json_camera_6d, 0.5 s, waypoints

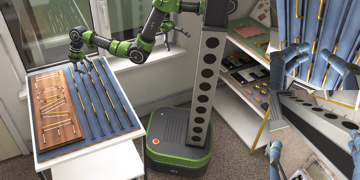R 264 -293 1577, 60 79 14, 75 -50 -43, 126, tips 0 -75 146, 12 74 147, -12 74 147. L -283 -117 1497, 32 62 72, -84 53 -8, 21, tips 0 20 146, 12 -18 146, -12 -18 146. Base. Camera 1754, -5 -75 -67
{"right": {"position": [0.264, -0.293, 1.577], "rotation": [0.269, -0.364, 0.892, 0.754, -0.496, -0.430], "gripper": 0.126, "thumb": [0.000, -0.075, 0.146], "index": [0.012, 0.074, 0.147], "middle": [-0.012, 0.074, 0.147]}, "left": {"position": [-0.283, -0.117, 1.497], "rotation": [0.432, 0.580, -0.691, -0.844, 0.531, -0.082], "gripper": 0.021, "thumb": [0.000, 0.020, 0.146], "index": [0.012, -0.018, 0.146], "middle": [-0.012, -0.018, 0.146]}, "base": [0.000, 0.000, 0.000]}

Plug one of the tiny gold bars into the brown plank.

{"right": {"position": [0.264, -0.293, 1.577], "rotation": [0.269, -0.364, 0.892, 0.755, -0.495, -0.430], "gripper": 0.126, "thumb": [0.000, -0.075, 0.146], "index": [0.012, 0.074, 0.147], "middle": [-0.012, 0.074, 0.147]}, "left": {"position": [-0.275, -0.118, 1.507], "rotation": [0.364, 0.606, -0.707, -0.868, 0.496, -0.022], "gripper": 0.021, "thumb": [0.000, 0.020, 0.146], "index": [0.012, -0.019, 0.146], "middle": [-0.012, -0.019, 0.146]}, "base": [0.000, 0.000, 0.000]}
